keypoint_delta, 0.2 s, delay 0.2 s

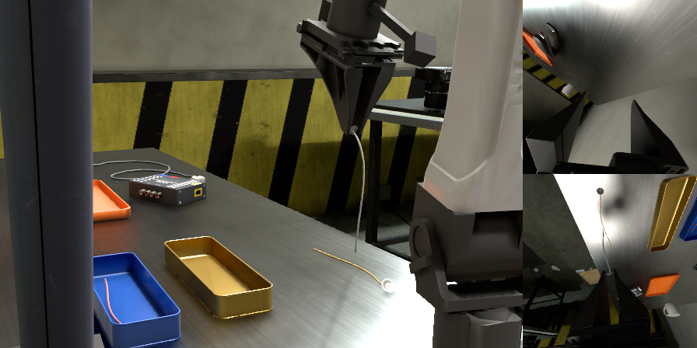R 103 82 690, -17 95 27, -88 -2 -47, 14. L -485 139 434, -18 68 71, -71 41 -57, 75. Camera 247, 0 20 98, 100 -1 0

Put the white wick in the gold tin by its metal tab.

R449463455488501492495498496 L500500500
